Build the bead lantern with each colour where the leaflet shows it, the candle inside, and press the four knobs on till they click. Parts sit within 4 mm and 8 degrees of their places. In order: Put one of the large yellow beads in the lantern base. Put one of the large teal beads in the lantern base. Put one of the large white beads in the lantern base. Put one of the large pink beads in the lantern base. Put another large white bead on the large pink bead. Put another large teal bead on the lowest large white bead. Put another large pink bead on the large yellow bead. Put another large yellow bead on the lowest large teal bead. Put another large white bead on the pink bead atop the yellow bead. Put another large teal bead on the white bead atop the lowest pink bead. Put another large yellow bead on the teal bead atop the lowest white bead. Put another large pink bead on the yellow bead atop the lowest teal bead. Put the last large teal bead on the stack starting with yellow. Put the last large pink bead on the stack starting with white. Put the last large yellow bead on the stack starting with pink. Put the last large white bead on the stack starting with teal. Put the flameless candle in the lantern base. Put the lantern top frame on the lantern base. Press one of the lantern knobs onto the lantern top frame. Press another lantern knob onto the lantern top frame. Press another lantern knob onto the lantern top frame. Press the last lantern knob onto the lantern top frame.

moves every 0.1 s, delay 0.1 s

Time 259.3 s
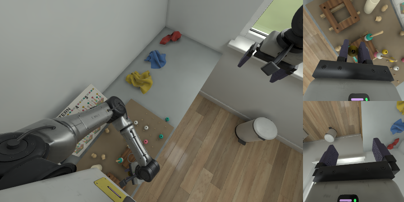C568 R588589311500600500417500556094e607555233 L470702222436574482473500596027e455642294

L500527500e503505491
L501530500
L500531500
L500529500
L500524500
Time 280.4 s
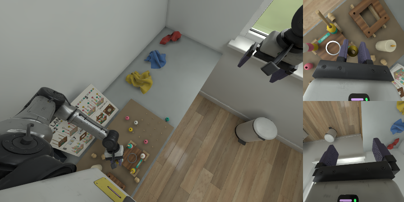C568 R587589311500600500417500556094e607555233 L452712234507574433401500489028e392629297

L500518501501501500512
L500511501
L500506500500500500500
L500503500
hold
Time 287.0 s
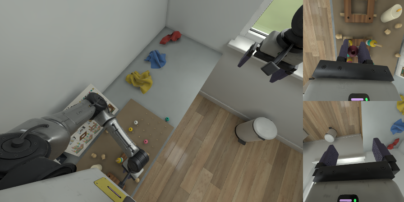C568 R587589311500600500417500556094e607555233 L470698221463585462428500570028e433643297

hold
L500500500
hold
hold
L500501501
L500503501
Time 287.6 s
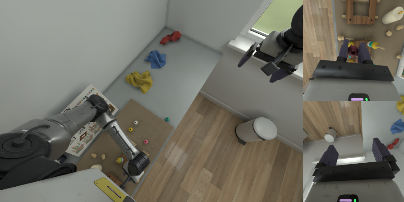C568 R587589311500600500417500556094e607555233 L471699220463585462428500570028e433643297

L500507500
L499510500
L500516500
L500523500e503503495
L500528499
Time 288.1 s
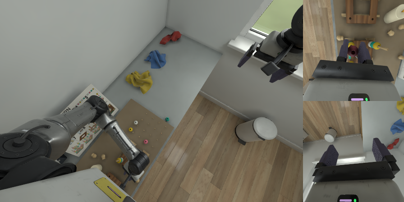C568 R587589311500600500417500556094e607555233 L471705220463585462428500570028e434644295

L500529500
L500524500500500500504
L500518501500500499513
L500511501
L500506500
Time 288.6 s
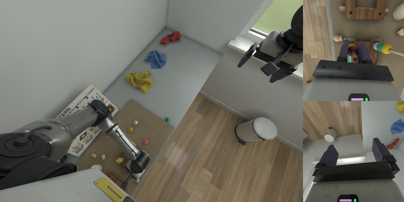C568 R588589311500600500417500556094e607555233 L471717220463585462428500570027e434647292

hold
L500501500
hold
hold
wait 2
L502492504501500500503
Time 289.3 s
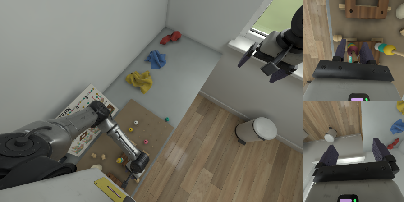C568 R588589311500600500417500556094e607555233 L471719220464585462428500570040e434647291

L506483509502500499500
L513477519504500496500
L520475527506500494500e506485521
L527486538508500493500e510484522
L531500545509500492500e509486518
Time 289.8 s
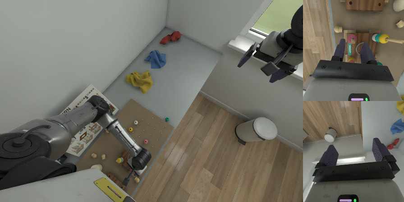C568 R587589311500600500417500556094e607555233 L477709230470590468428500570043e436641300

L534511549509500491500e509488514
L535516550510501490500e510490511
L537517551510500490500e511491509
L536516551510500490500e511492507
L536516552511500489500e511494506
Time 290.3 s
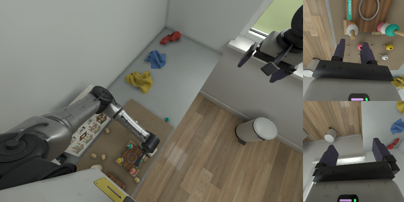C568 R587589311500600500417500556094e607555233 L494715254484597484428500570043e441636305

L536517551511500489500e512495504
L536516551511500489500e514497501
L536516551511500490500e515498499
L536516551510500490500e517499498
L536516550510500489500e519501495
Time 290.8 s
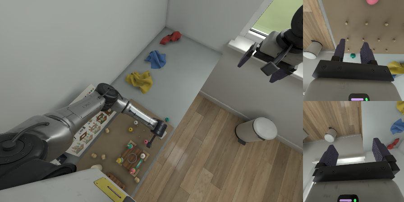C568 R587589311500600500417500556094e607555233 L516725286505600506428499570043e450634306

L534514549510500490500e520502493
L531513545510500491500e521502491
L524510534508500492500
L516507521505500495500
L507504509
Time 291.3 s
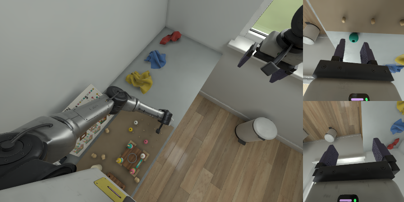C568 R588589311500600500417500556094e607555233 L532731309520596521428500570043e460635302

hold
hold
hold
hold
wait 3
L500508499
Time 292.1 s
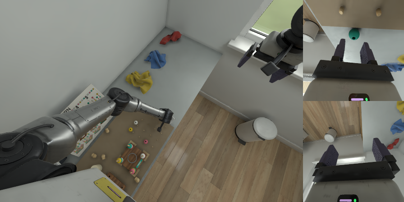C568 R588589311500600500417500556094e607555233 L533732310521595522428500570043e461635302

L501516499
L501519498
L500516500500500499479
L500511501
L500507500
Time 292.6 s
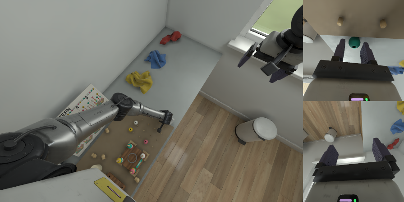C568 R588589311500600500417500556094e607555233 L533740310522595522428500570043e465639295

L500503500
hold
hold
L500500500
hold
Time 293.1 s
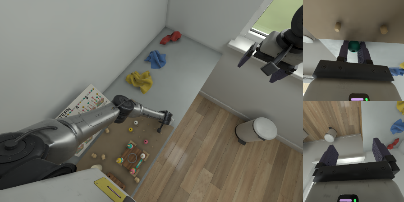C568 R588589311500600500417500556094e607555233 L533741310522595522428500570028e465639294

L500500500500500500493
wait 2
L500492500
L499482498
L495471493e481487524
L489465484
L480466472
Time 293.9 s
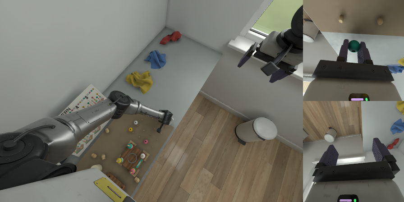C568 R588589311500600500417500556094e607555233 L532734308522595522428500570027e460636300

L474471462
L470474456e470499508
L469476454e473500505
L468476453e475503500
L468477453500501501500e477504496
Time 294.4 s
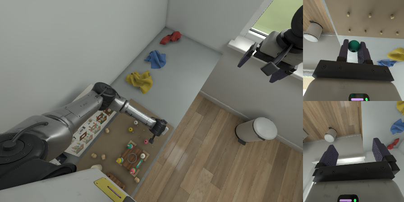C568 R588589311500600500417500556094e607555233 L518717288522595523428500570027e443634308

L468477453e480506494
L468477453e482508492
L468477453e484509490
L469477454e486510487
L471483456e488512485
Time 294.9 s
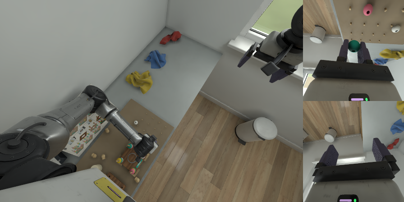C568 R587589311500600500417500556094e607555233 L501703263522595522429500570027e432637304

L473491461e491513484
L481499472
L489504483
L495504492
hold
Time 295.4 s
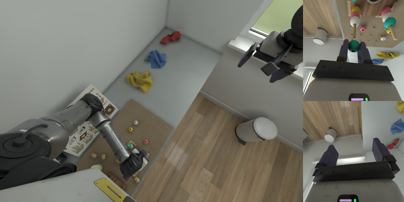C568 R588589311500600500417500556094e607555233 L489699245522595522429500570027e427643297

hold
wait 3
L501499501
hold
hold
hold
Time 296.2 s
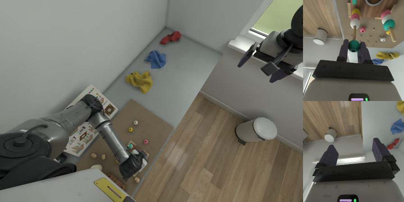C568 R587589311500600500417500556094e607555233 L489699245522595522429500570027e427643297

L500502500
L500504500
L500507500
L500510500
L500517500
L500523500e502503496
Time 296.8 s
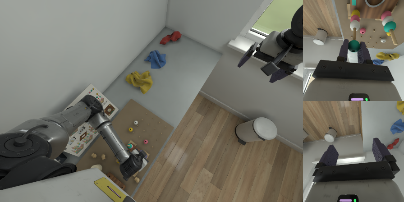C568 R587589311500600500417500556094e607555233 L489702245522595522429500570027e427643296

L500522500e503503496
L500517500500500500512e501503496
L499511499e500502497
L500506500e500501499
L500503500
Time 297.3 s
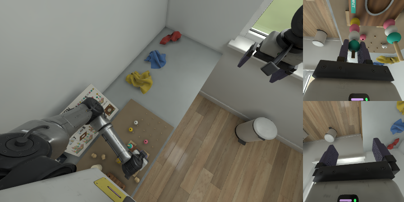C568 R587589311500600500417500556094e607555233 L489713245522595522429500570027e427645294

L500501500
hold
hold
hold
hold
L500491502498499501503
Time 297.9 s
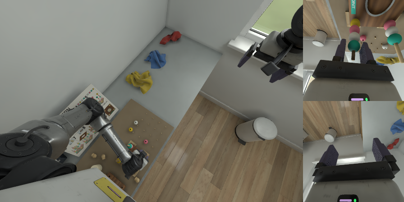C568 R588589311500600500417500556094e607555233 L489713245522595522429500570039e427645294

L500481504496498504500
L500469509492498507500e501487518
L500464513488497511500e503482524
L500479518484496515500e503481523
L500502520481495518500
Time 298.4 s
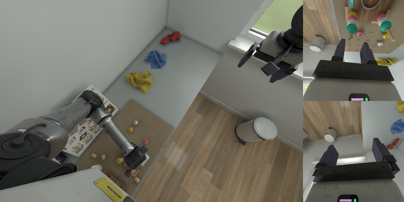C568 R588589311500600500417500556094e607555233 L489700251505600505425500567042e428638303

L501526522479494518500
L501543522478494518500
L501550521478494517500
L502548518479495515500
L501536514485496510500
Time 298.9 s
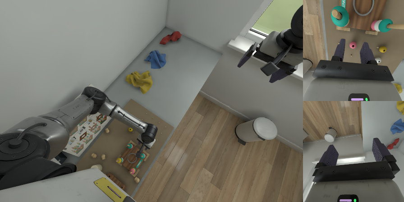C568 R588589311500600500417500556094e607555233 L489719261477592469419500559042e432637304

L500522509491497506500
L499510505495499503500
hold
L500501500
hold
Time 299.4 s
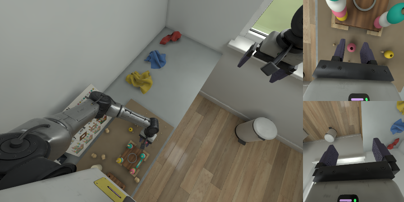C568 R587589311500600500417500556094e607555233 L489727265471585456418501557042e438641300

L500501500
L499508499
L500515499501500501500
L500518498
L501516500500500500479e508504494
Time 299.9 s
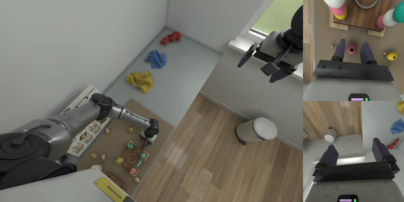C568 R588589311500600500417500556094e607555233 L490733264470585457418500557042e441643297

L500512501
L500507501
L500503500
hold
hold
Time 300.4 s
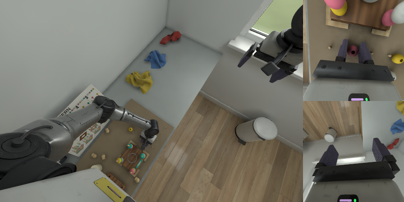C568 R587589311500600500417500556094e607555233 L489736264470585456418500557029e442644296

hold
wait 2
L500490500500500500490
L499479499
L494464497
L489452492
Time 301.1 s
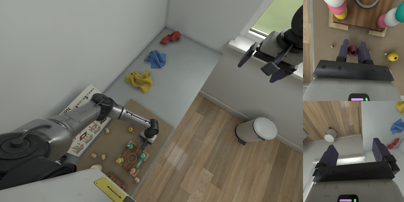C568 R588589311500600500417500556094e607555233 L489730264470585457418500557029e440642298

L481447487e471480522
L475448482e470480519
L470450478
L466455475
L461469472
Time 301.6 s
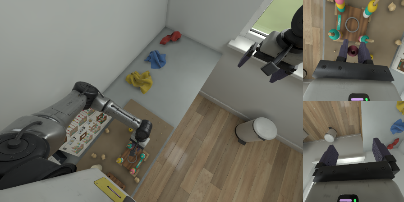C568 R587589311500600500417500556094e607555233 L477702255471585457417500556029e424632308

L457485468
L453498465
L455506467
L465507475e479500490
L478505484
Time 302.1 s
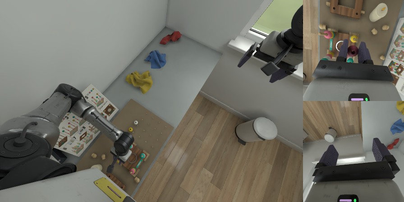C568 R587589311500600500417500556094e607555233 L454698238470585456417500557029e406631304

L490502493
hold
L500500500
hold
hold
L500502500
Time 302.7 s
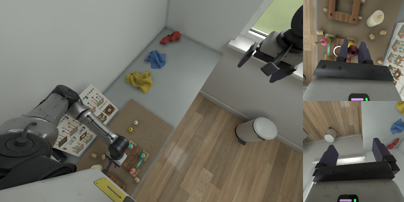C568 R588589311500600500417500556094e607555233 L450699235470585456418500557029e403631302

L500504499
L500507499
L500510500
L500517500
L500523500
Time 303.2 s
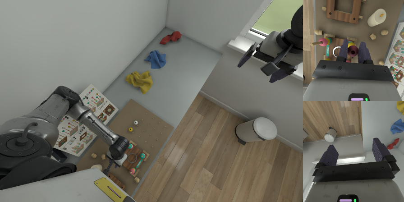C568 R588589311500600500417500556094e607555233 L450703235470585456417500556029e404632301

L500523500
L500518501500500500511
L500511500
L500506500
hold
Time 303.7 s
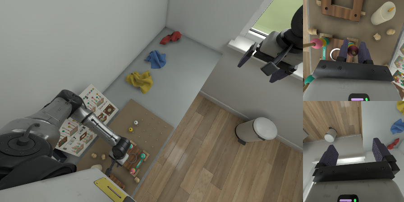C568 R587589311500600500417500556094e607555233 L450712235470585456418500557034e406635299

hold
hold
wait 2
L500491503500501500503
L501480507500504500500
L503469517500509500500e504486518
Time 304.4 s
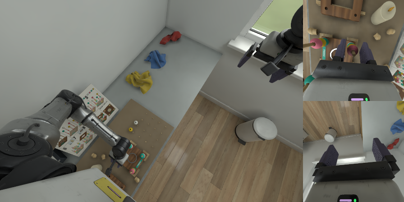C568 R588589311500600500417500556094e607555233 L450711235470585456418500557040e405634299

L506465527500516500500
L508474542500524500500
L510489553500530500500
L511505559500533500500
L511518557500533501500
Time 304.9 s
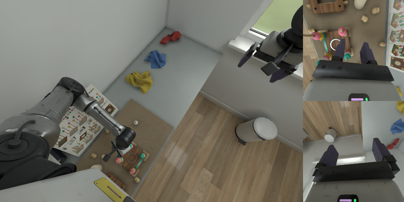C568 R587589311500600500417500556094e607555233 L453697253457585470443500582043e412625311

L511532551500529501500e531498509
L510543544501525500500e531505502
L509548539501522500500e528510496
L508547534500519500500e526513492
L506536526500515500500e520510493
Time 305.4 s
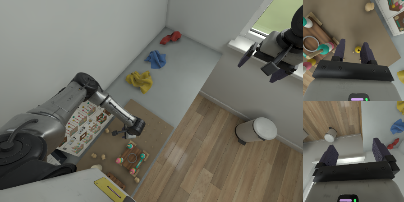C568 R587589311500600500417500556094e607555233 L458716280447585495491500600043e427626314

L504523517501510499500
L502511508501505499500
hold
hold
L500500500
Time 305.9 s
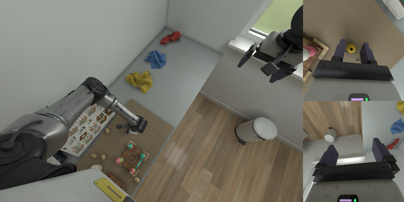C568 R588589311500600500417500556094e607555233 L460727288447585504508500600043e433629312

L500501500
L500508499
L501515499
L501517499
L500516500500500500479
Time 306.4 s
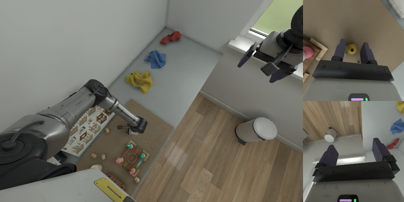C568 R588589311500600500417500556094e607555233 L460733288447585504508500600043e435632309

L500512500
L500507500
hold
hold
hold
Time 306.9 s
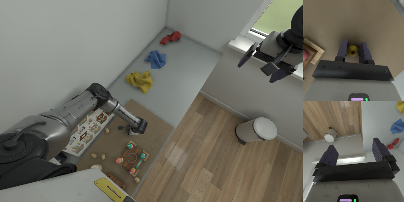C568 R588589311500600500417500556094e607555233 L460736288447585504508500600029e436634307

L500500500
hold
L500500500500500500493
L500500500500500500504
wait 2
L500491499
L500480498
L500465494
L501454487e490479518
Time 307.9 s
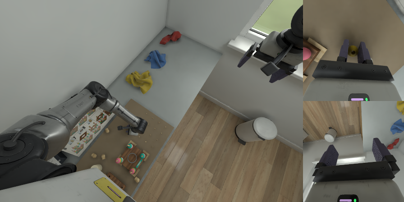C568 R588589311500600500417500556094e607555233 L460732288447585505508499600027e435632309

L502448477e492481516
L503448470e495486511
L503449465e499491507
L503452465e503495504
L503467464
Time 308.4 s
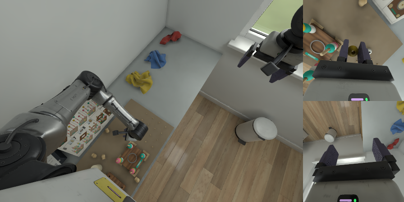C568 R588589311500600500417500556094e607555233 L462705275448585505508499600027e431624316

L503485465
L503500473
L502508483
L500507492
L500503497
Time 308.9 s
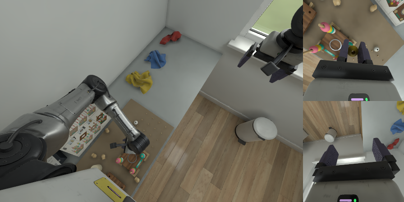C568 R588589311500600500417500556094e607555233 L463698260447585504508500600027e435628313

hold
hold
L500502500
L500504501
L500506500
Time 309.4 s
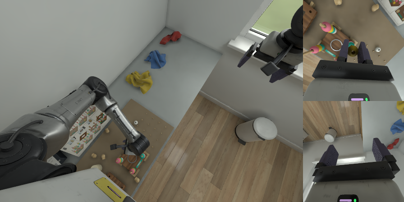C568 R587589311500600500417500556094e607555233 L463699259447585504508500600027e436629312

L500510500
L500518500
L500523500
L500522500
L500517500500500500513
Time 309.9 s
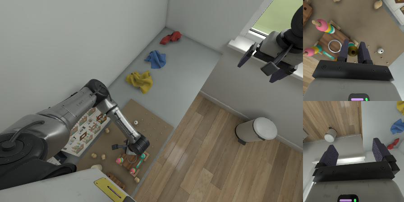C568 R587589311500600500417500556094e607555233 L463706259447585504508500600027e436632310

L500511500
L500506500
hold
hold
L500500500
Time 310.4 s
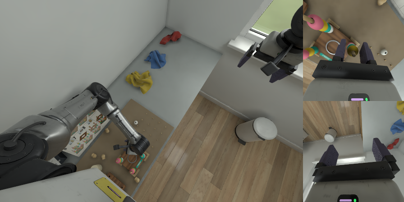C568 R587589311500600500417500556094e607555233 L463712259447585504508500600040e437634308

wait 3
L500491502500500499503
L501480504500501498500e498489511
L502468509500504497500e497482517
L503462513499507495500e493477519
L504474522498510492500e490476519
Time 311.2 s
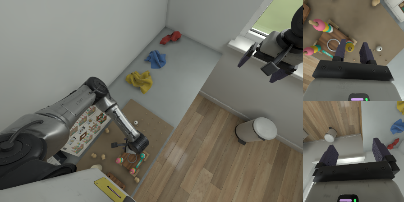C568 R588589311500600500417500556094e607555233 L464699262452587507513500599043e434627314

L506495532497514489500
L508519539496518487500
L509536543495520485500
L510544543494521484500
L509545543493521485500e491493503
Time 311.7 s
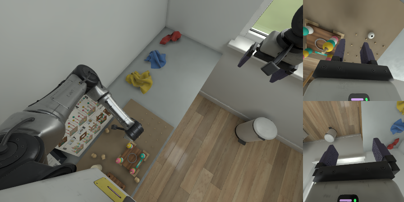C568 R587589311500600500417500556094e607555233 L468708281475596511541500591043e428618320

L509543541492520486500e497495502
L509539537491518488500e501498501
L506529528493514491500
L504518518496509494500
L502509509498504496500e498503498
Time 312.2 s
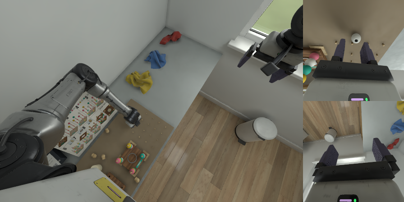C568 R587589311500600500417500556094e607555233 L472729300499600501569500572043e427617320

L501503503e496503498
hold
hold
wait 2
L500500499
L499501499
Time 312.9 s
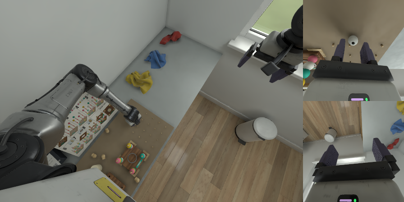C568 R588589311500600500417500556094e607555233 L472729301501600500570499572043e426618320

L499501499
hold
hold
L501507499
L501515499
L501518499
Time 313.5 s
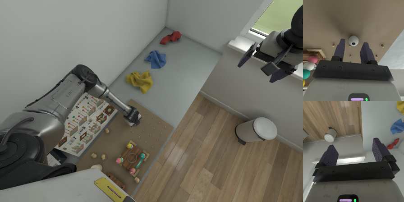C568 R587589311500600500417500556094e607555233 L472731301501600500570499572043e426619319

L500516501500500500479
L500512500
L500507500
hold
hold
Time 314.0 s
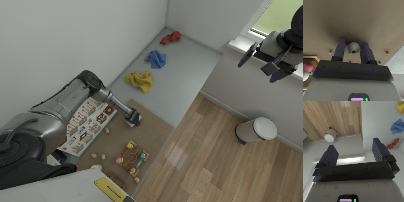C568 R588589311500600500417500556094e607555233 L472738300501600500570500572042e430624316

hold
hold
hold
L500500500500500500492
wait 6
L501491500
L501481498
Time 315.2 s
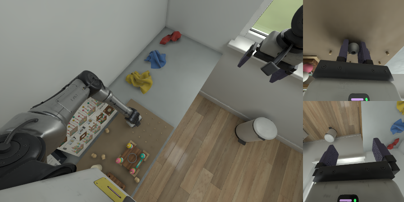C568 R588589311500600500417500556094e607555233 L472738300500600500570500572028e430624316

L500470492
L500461482
L500459470
L500461460e491491504
L500462453
